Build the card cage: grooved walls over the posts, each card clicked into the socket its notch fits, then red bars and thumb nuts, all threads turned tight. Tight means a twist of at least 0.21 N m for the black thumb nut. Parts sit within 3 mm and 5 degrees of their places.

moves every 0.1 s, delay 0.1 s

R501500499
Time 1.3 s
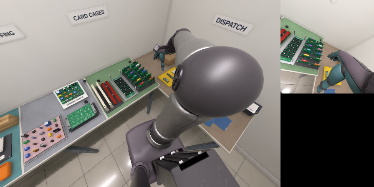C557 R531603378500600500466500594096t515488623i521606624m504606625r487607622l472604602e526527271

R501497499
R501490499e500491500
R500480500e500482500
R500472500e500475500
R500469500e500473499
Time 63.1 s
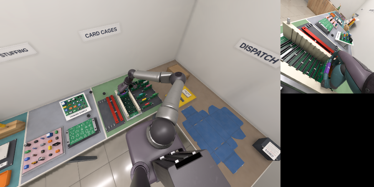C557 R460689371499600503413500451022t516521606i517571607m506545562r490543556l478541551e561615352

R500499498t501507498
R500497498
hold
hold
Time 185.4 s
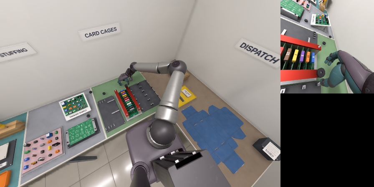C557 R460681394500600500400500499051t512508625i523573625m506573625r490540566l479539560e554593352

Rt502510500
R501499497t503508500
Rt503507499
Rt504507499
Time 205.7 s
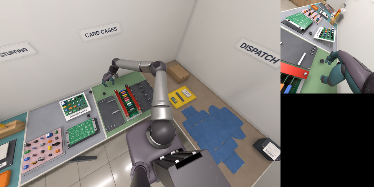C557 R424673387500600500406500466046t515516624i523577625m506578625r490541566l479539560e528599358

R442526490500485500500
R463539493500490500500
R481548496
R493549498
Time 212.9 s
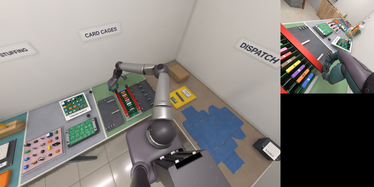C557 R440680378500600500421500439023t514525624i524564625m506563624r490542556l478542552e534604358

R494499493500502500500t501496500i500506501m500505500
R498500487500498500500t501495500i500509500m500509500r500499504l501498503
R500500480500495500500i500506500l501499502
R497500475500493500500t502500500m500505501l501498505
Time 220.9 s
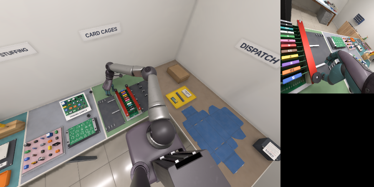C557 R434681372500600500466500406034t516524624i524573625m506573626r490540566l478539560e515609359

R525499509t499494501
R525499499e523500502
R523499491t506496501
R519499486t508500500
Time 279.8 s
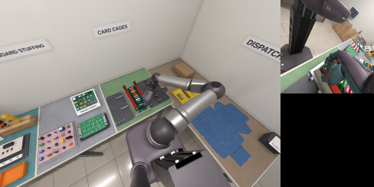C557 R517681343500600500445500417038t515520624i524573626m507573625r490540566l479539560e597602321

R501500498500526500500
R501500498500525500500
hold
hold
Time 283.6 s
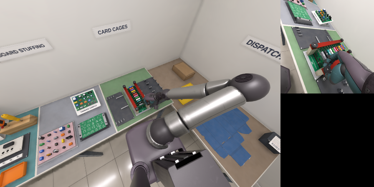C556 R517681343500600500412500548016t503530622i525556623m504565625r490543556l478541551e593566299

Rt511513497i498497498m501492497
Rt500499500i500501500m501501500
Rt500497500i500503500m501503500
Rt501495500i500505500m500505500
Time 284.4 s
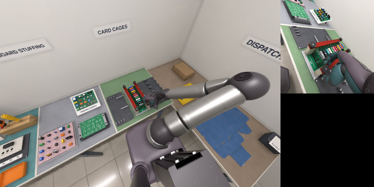C557 R517681343500600500413500550041t510519624i525572625m505577625r490541559l478541553e592564299

Ri499499500m501496500r500499504l500500503
R500500499500499500500t502501500r500500502l500500502
R500500500500489500500i500498500r500500502l500500502e523529489
R500500500500475500500r500500502e538554485
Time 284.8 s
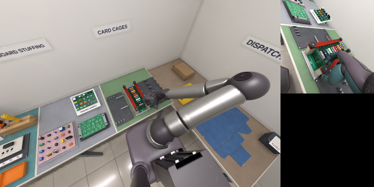C557 R517681343500600500413500549039t514520624i524574625m506574625r490540564l478540558e592564299

R500499500500462500500t501500500e540567489
R500499499500450501500
R499499499500442501500
R499499499500437501500
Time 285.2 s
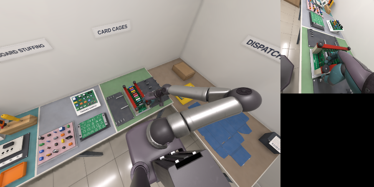C557 R517681344501600500400501508038t515520624i524573625m507573625r490540566l478540559e603583296

R499499499500434500500
R499499499500433500500
R499499500499435500500
R500500500499452500500
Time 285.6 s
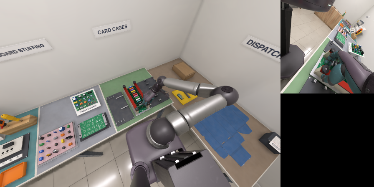C557 R517681343500600501421500439038t515520624i524573625m507573625r490540566l478540559e603597309

R500500500499472499500e486506526
hold
hold
hold
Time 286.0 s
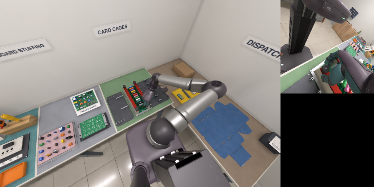C557 R517681343500600500445500417038t515520624i524573625m507573625r490540566l478540559e597600320

hold
R499499499500496500500
R499499499500492500500t500504500i500495500m500495500
hold
Rt500504500i500495500m500495500
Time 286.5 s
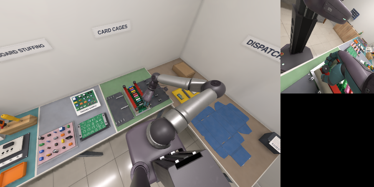C557 R517681343500600500448500415036t515521624i524572625m507572625r490540566l478540559e596600322

Rt500504500i500495500m500495500
Ri500495500m500495500
Rt500504500i500495500m500495500
Rt500501500i500499500m500499500
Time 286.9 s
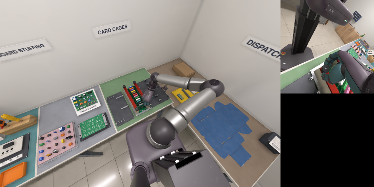C557 R517681343500600500451500413025t515525624i524566625m507566625r490540566l478540559e595600323

Rt501514497i499494498m499494498r500500499l500500499
Rt502527491i498487496m499488495r500500497l500500498
R500500499t504535485i497483493m499484492l501500497
R500500499500501500500i497483494r500500497
R500499498500511500500t503534485i497481493m499482491r500500497l501501498
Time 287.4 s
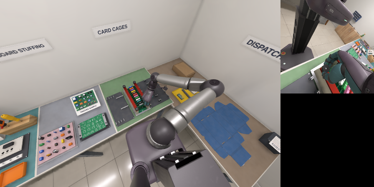C557 R517681343500600500451500413020t516529624i524564625m506564625r490540563l479540557e595600323

R499499498501521500500m500482492r500500497l500500498
R500499498501530500500r500500497l500500498
R499499498500532500500t505531488i497483494m500484493r500500497l500500498
R499499499500524500500t506526491i497487496m499486494l500501498e513499478
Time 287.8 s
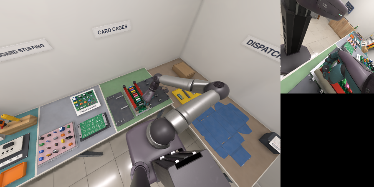C557 R517681343500600500432500426020t512529624i525563625m507564625r490540560l479540554e598599318

Rt509529489i496486495m499484493r500501498l500501498
Rt512533486i496485494m499482492l500501498
Rt513535485i496484494m498481491
Rt514535485r499501499l500501499
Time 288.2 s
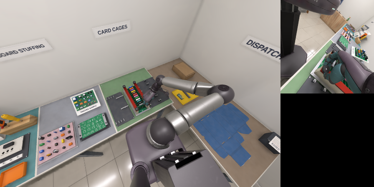C557 R517681343500600500422500438019t509529623i525562625m506564625r491541557l478541551e601599313

hold
R498499500500506501500t515534485m501483492r499501499
R498499500500515500500
R498499500500524500500
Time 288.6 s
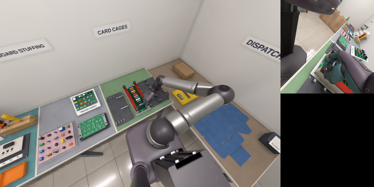C557 R517681343500600500418500442019t509529623i525562625m507563625r490542556l478542551e602599311

R499499500500529500500t516535485i495482493r500502499
R500499499501526500500
R500499499501517500500
Rt519535484m497482492
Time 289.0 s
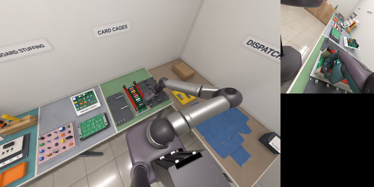C557 R517681343500600500406500466018t507530623i524562625m508563625r490543556l478542551e604595305

hold
Rt521535484
hold
R500499499500503500500
R500499499500510500500t522536483m500484492
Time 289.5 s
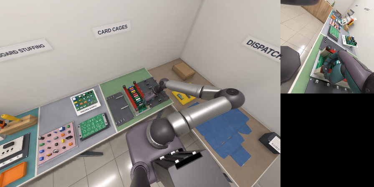C557 R517681343500600500405500468018t508529623i523562625m506562625r490543556l478542551e605595304

R500499499500518500500
R500499498500523500500
R500499498500525500500
R500499498500519500500
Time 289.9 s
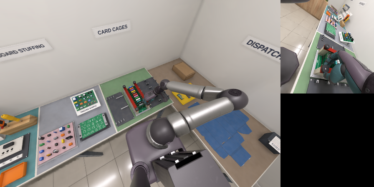C557 R517681344500600500402500482018t510529623i523563625m507562625r490543556l478542551e605592301

hold
hold
hold
hold
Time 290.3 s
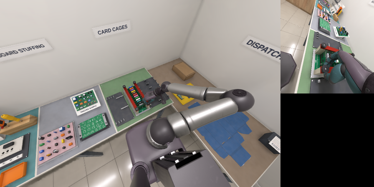C557 R517681344500600500400500497018t508529623i523562625m508562625r490543556l478542551e605589298

R501499498t515528490i498486495m498487494
Rt506510498i499495498m499495498
Rt500499500i500501500m500501500
R501497498t501496500i499503500m501503500
R501487499t502495500i499505500m501504500e501495491
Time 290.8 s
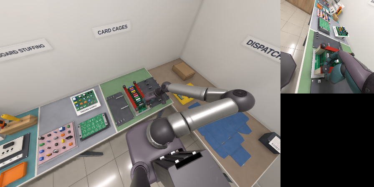C557 R517681343500600500400500498021t506528623i524564625m507564625r490543556l478542551e605589298

R502474500t506485501i500515500m500514500r500498504l500498504e500490486
R506460504500502500500t506488501i500515500m499515500l500499503e501484478
R513453508500504500500t505496501i500505500m498505500r500498507l501498506e500482473
R523455517500508500500t503491500i500510500m499510500r500499504l500500503e501485471
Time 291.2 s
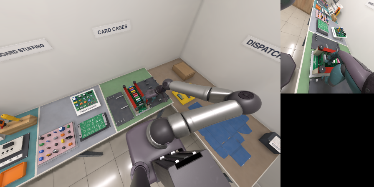C557 R518672344500600500400500499048t512515624i524579625m507579625r490541559l478541554e605586294

R533461524500510500500t502489500i500511500m499511500r500500504l500500503
R540467530500512500500r500500502l500500502
R543470532500513500500r500500502
R543472532500513500500i500501500r500500502
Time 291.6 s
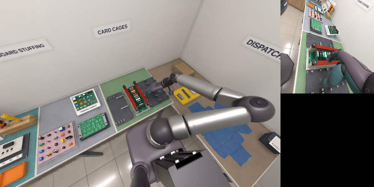C557 R531658354500600500401500512069t515505624i524589625m506589625r490541564l478540558e605581284

R542473531500513500500l501500501
R536477526500511500500r500499501
R528482520500509500500l501499501
R517489512
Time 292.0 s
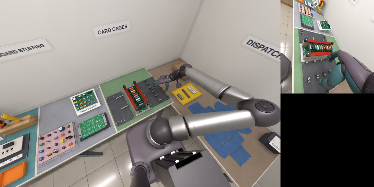C557 R542651362499600500403499524070t515504624i524589625m506589625r490540566l479540559e605579281

hold
hold
hold
hold
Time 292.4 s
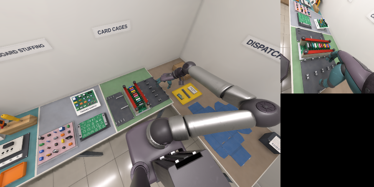C557 R545649364499600500404499527070t515504624i524589625m506589625r490540566l479539559e605578280

hold
hold
R499500500
hold
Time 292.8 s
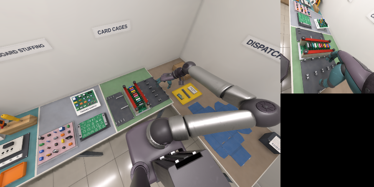C557 R545649364500600500404500527070t515504624i524589625m506589625r490540566l479539559e605578280

hold
hold
hold
hold
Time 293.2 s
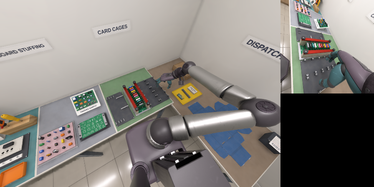C557 R545649365500600500404500527070t515504624i524589625m506589625r490540566l479539559e605578281

done
